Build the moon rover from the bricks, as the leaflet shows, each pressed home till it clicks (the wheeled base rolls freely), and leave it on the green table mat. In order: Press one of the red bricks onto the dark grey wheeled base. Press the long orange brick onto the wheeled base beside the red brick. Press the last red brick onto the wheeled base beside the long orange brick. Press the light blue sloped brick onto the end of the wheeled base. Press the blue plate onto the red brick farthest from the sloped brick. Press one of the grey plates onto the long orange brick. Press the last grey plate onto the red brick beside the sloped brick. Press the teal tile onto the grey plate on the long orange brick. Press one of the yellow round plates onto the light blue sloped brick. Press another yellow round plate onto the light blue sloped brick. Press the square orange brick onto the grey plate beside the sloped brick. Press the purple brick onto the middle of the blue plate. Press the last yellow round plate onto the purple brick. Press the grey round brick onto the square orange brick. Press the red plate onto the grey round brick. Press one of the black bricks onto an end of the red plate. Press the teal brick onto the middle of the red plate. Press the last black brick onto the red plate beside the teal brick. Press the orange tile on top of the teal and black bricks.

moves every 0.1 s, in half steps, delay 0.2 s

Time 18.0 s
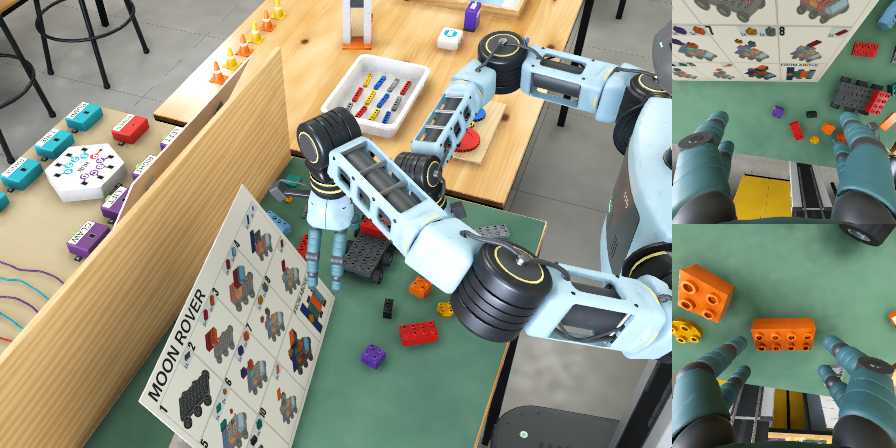C545 R544761488535594499504500600078t518454631i519548631m481547631r481453631e570694549 L489708443500600500522500597112t519566631i519434631m481434631r481566631e539665386

Rt500498500
Rm500501500
hold
Rt500512500i500489500m500488500r500512500
hold
Rt500512500i500489500m500488500r500512500
Rt500499500i500501500m500488500r500512500
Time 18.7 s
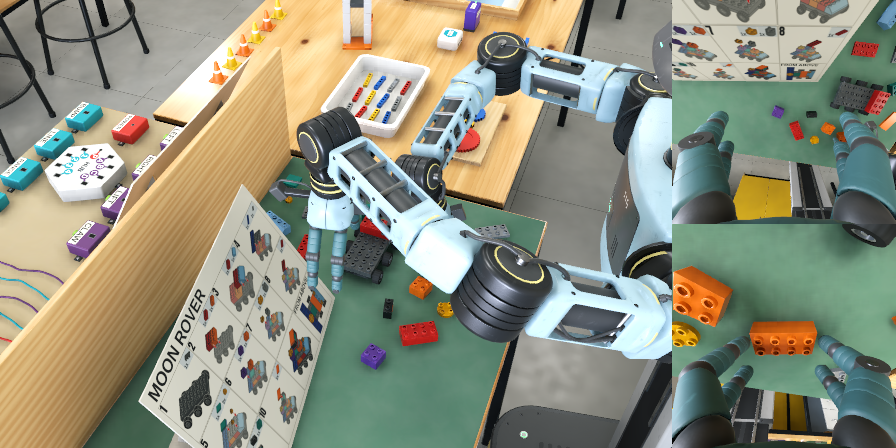C545 R544762488534594498504500600060t518463631i519539631m481538631r481462631e570695549 L489708443500600500522500597112t519566631i519434631m481434631r481566631e539665386

Rm500488500r500512500
Rm500488500r500512500
Rt500506500i500493500m500495499r500505499
Rt500517497i500476496m500482494r500517494
Rt500527493i500462489m500472486r500528486
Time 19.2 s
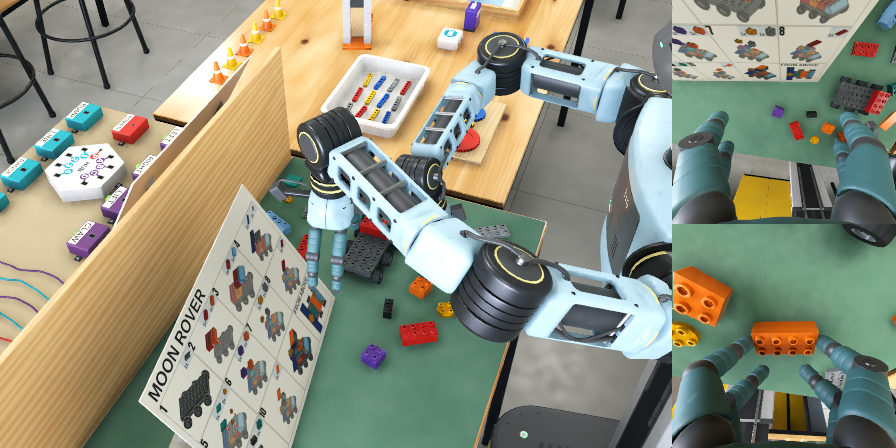C545 R544762488534594498504500600061t518462631i519540632m481523631r481477631e570695549 L489708443500600500522500597112t519566631i519434631m481434631r481566631e539665386

Rt500527492i500458486m500471485r500529485
Rt500528492i500456485m500480489r500521489
Rm500486494r500514494
Ri500457485
Rm500486493r500513493
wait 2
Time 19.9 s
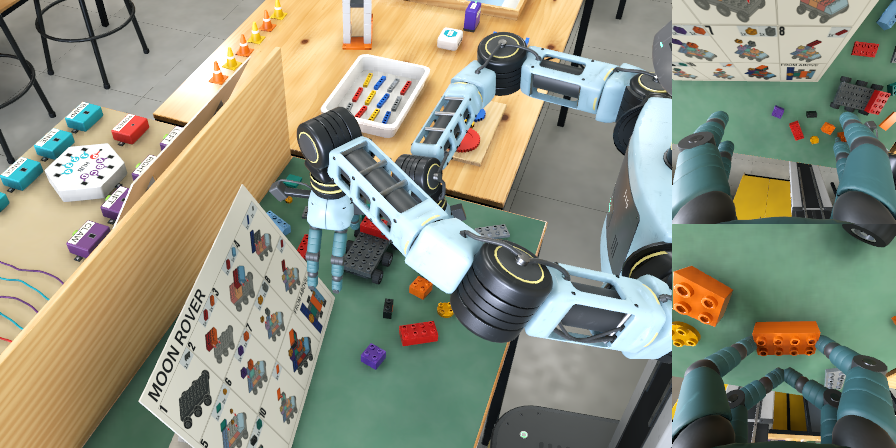C545 R544762488534594498504500600057t518466630i519539631m481505625r481495625e570695549 L489708443500600500522500597112t519566631i519434631m481434631r481566631e539665386

R500478500500502500500
R496456500500510500500
R480442502500534500500
R464444504500558500500
R452452505500578500500
R445460508500588500500
R441464508500592500500
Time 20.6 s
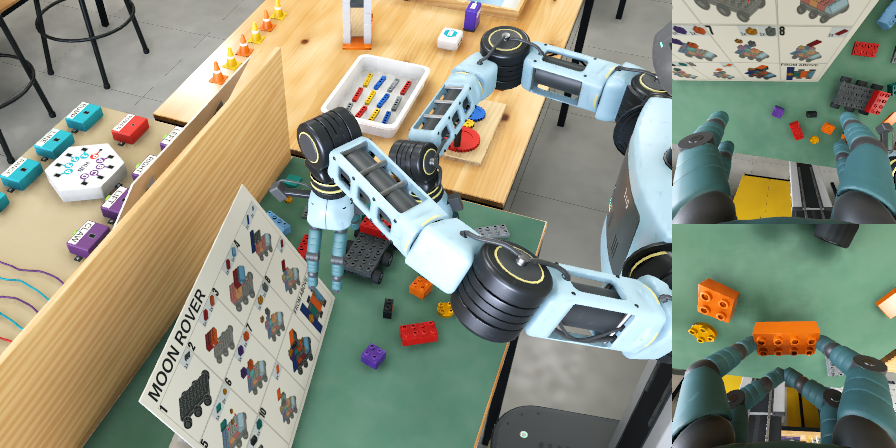C545 R540754488533594491525500597057t518466630i519539631m481505625r481495625e571691551 L489708443500600500522500597112t519566631i519434631m481434631r481566631e539665386

R441468508500592500500e509482511
R441468510500590500500
R441468510500590500500
R437468511500592500500
R437468513500592500500
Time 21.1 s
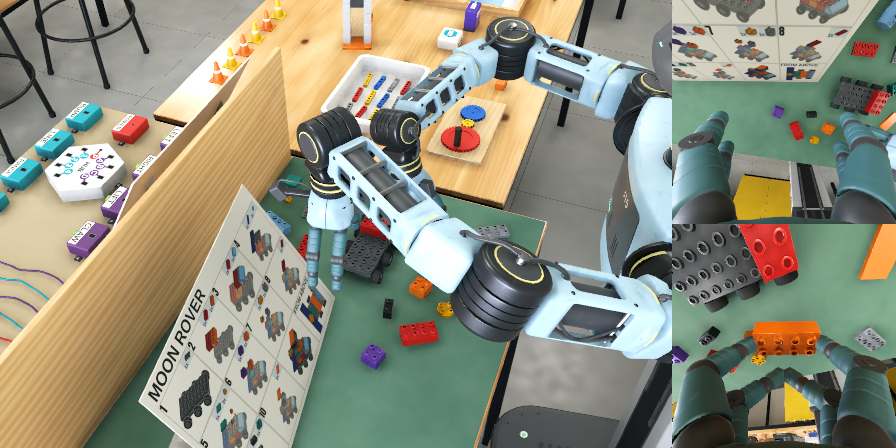C545 R528747490523594474575500566057t518466630i519539631m481505625r481495625e573689554 L489708443500600500522500597112t519566631i519434631m481434631r481566631e539665386

R437468513500592502500
R437468515500590502500
R437468515500590502500
R439474517500588500500
R451504513500572500500
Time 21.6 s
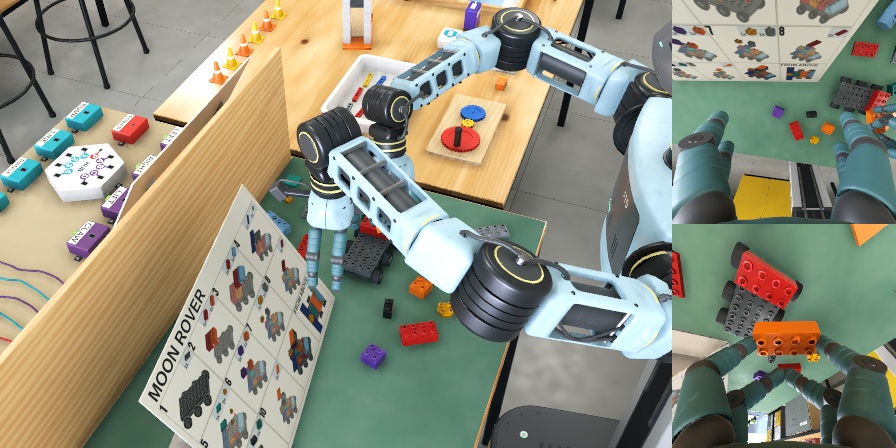C545 R512740493500594466600499499057t518466630i519539631m481505625r481495625e575684555 L489708443500600500522500597112t519566631i519434631m481434631r481566631e539665386

R467534510500552502500
R483552506500528502500
R494552503
R500536500
hold
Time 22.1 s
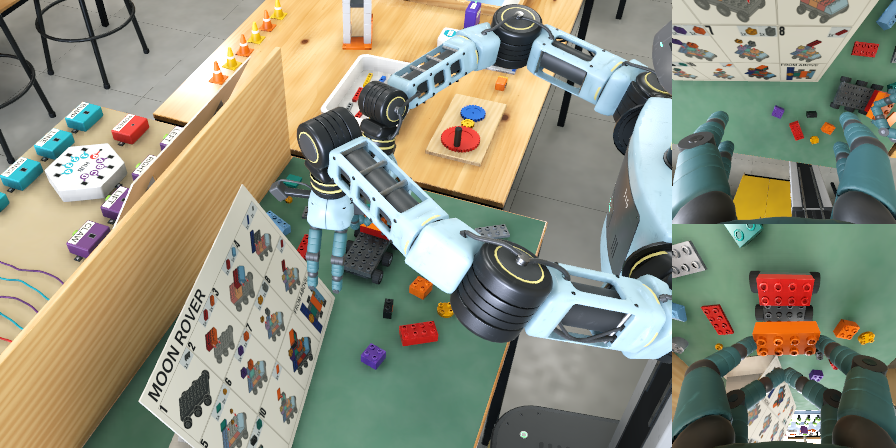C545 R504742495486594468591499459057t518466630i519539631m481505625r481495625e575684555 L489708443500600500522500597112t519566631i519434631m481434631r481566631e539665386

hold
hold
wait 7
R504502500500500498500
R504508498
R504516498
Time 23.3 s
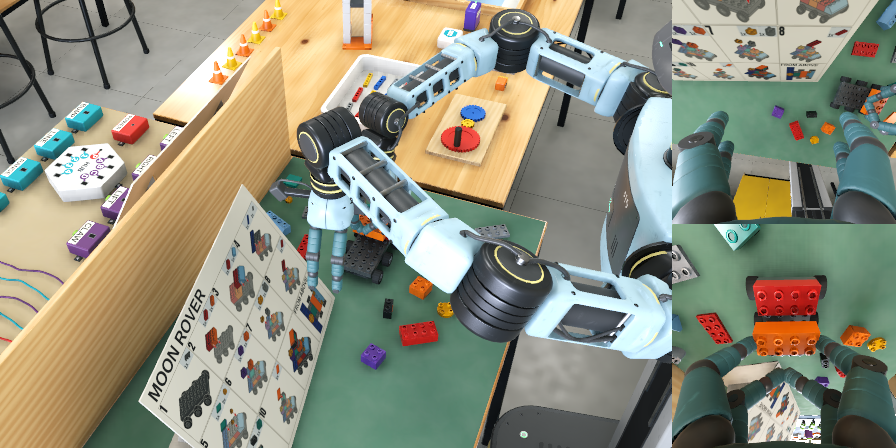C545 R503747495486594469591500458057t518466630i519539631m481505625r481495625e575686555 L489708443500600500522500597112t519566631i519434631m481434631r481566631e539665386

R504524500
R504524502
R504522504
R502514502
R502510502e498498496
